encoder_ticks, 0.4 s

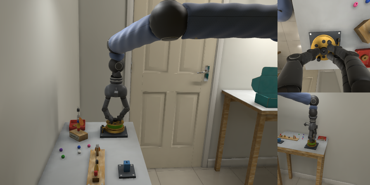R joints 89 5 103 86 77 -1 -160, 665 -733 85, 0 0 -100, 94 -35 0, 20, tips 0 -23 177, 15 19 178, -15 20 178. Torso joints 815. Base. Camera 1007 336 505, -39 -89 -25, -92 39 5
3055,2101,3224,3024,2920,2037,227,20,0,-23,177,15,19,178,-15,20,178,815,0,0,2048

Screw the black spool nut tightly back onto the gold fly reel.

3072,2105,3247,3026,2897,2057,425,0,0,4,164,15,-1,170,-15,1,170,815,0,0,2048
